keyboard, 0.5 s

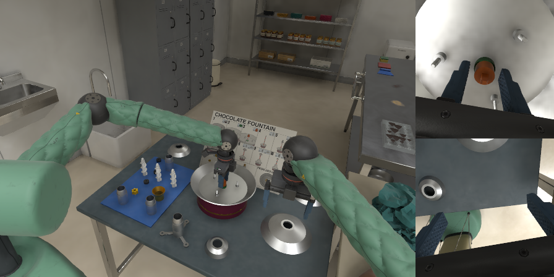R 252 612 578, 0 100 0, 93 0 -36, 110. L 88 773 877, 0 100 0, 45 0 90, 41. Base. Camera 885, 2 54 84, 100 -3 0

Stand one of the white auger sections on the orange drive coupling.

L> r11 w1
